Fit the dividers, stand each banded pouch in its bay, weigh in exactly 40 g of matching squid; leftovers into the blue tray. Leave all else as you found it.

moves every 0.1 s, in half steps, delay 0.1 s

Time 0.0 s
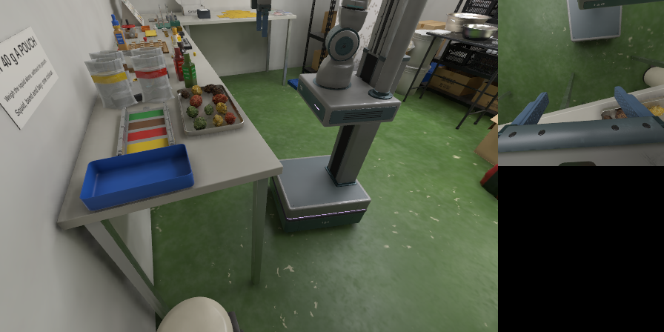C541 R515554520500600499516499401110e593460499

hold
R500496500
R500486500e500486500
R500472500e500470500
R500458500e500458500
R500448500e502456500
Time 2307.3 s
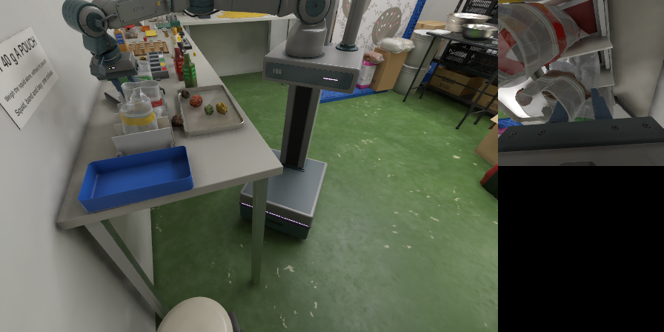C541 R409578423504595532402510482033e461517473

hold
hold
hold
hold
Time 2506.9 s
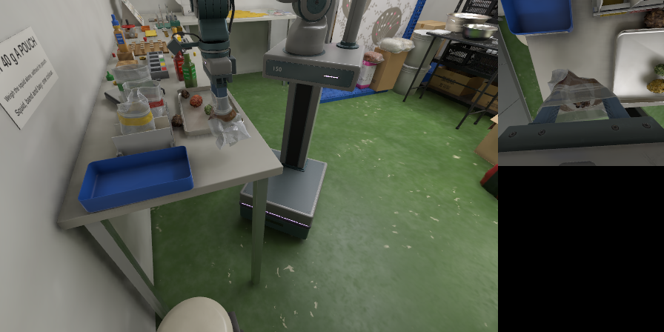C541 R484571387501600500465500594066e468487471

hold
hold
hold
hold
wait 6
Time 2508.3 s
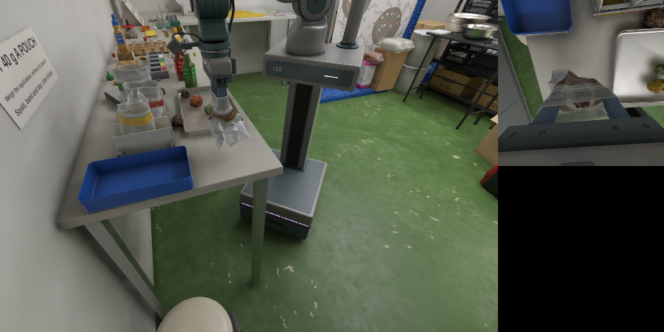C541 R484571387501600500464500593066e468487471

R501500502500458500500
R501500502500458500500
R501500502500458500500e495514503
R504500501500458500500
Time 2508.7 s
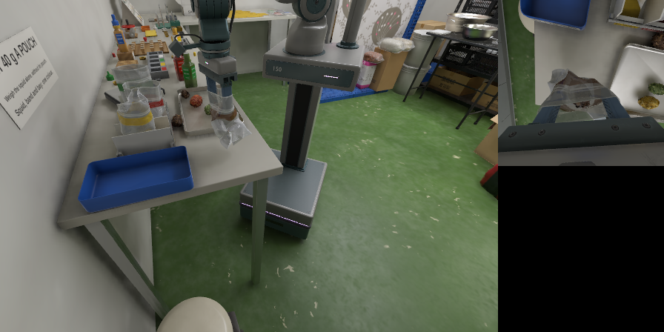C541 R485571388500600500439501580066e468488471

R504502501500458500500
R504500501499458502500
R504500501501458502500e496512501
R502500501502458501500
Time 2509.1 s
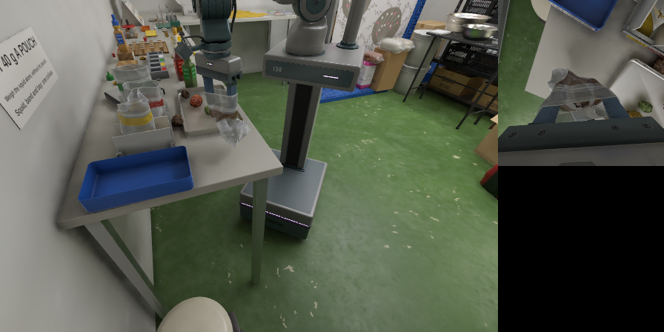C541 R485571388500600500418500558066e467490472

R502500501500458500500
R502500501500458500500
R503500503500458500500
R502500501500458500500e495512503
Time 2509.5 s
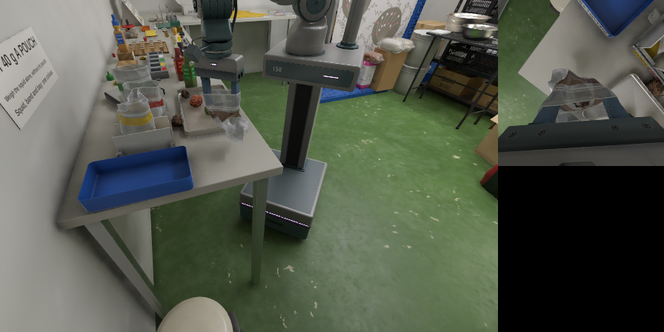C541 R486571388500600500405500531066e466493472

R502500501499458502500
R501500502499458502500
R504500501500458500500
R502500501500460500500e495516503
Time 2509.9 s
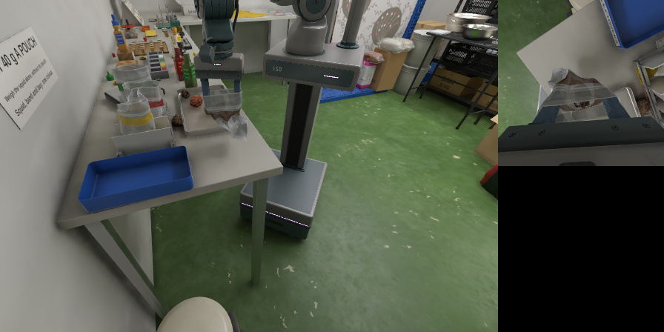C541 R486571388500600500400500505066e465494472

R502500501500460500500
R501500502500458500500
R503500503500458500500
R504500501500458500500
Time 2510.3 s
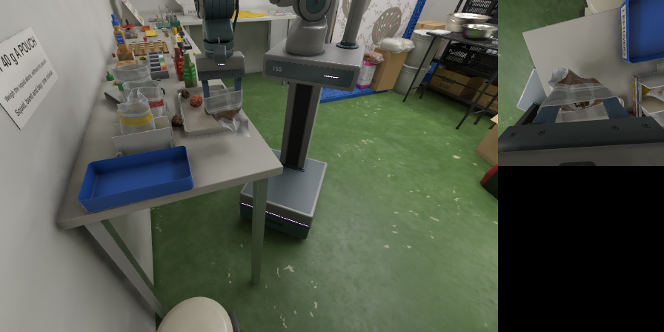C541 R487571389500600500404500472066e465497473

R502500501499458502500
R502500501499458502500e498510499
R504500501500458500500
R502500501502458501500
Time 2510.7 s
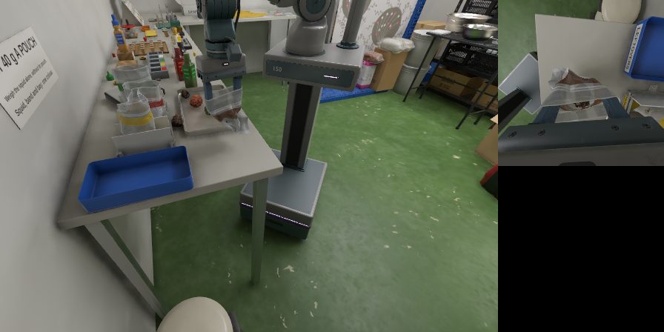C541 R487572389500600500416500445066e464498473

R502498501502458501500
R502500501500462500500e498510501
R502500501500476500500
R499500502500490500500
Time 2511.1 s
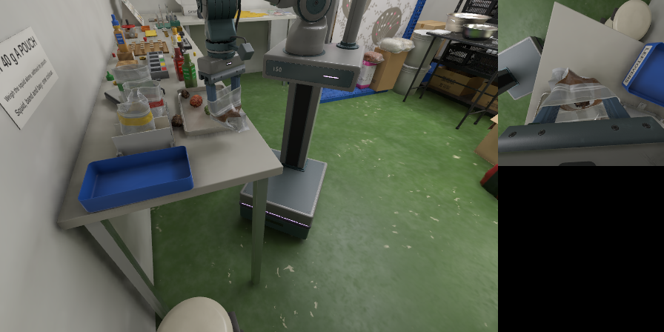C541 R488572389500600500435500424066e464499473

hold
hold
R502500501500484500500
R502502501499468502500
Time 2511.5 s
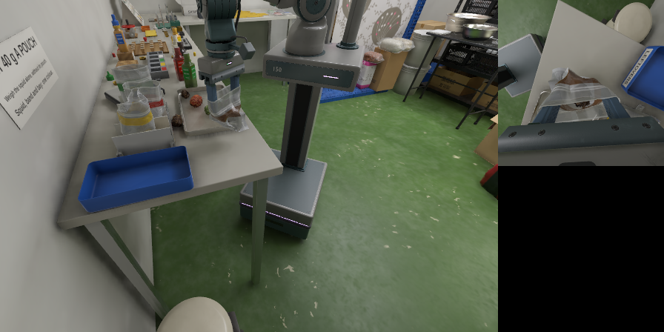C541 R488571389500600501436501423066e464500473

R504502501499458502500e498510501
R504502501500458500500
R502500501500458500500
R502500501500458500500
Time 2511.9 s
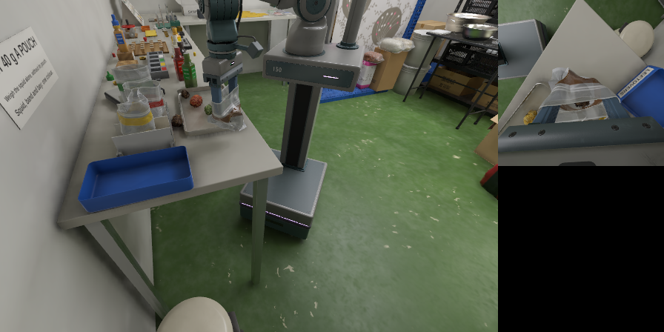C541 R488572389500600500462500408066e463501473

R502500501500458500500e498510501
R502502501500458500500
R502502501499458502500
R504502501499458502500
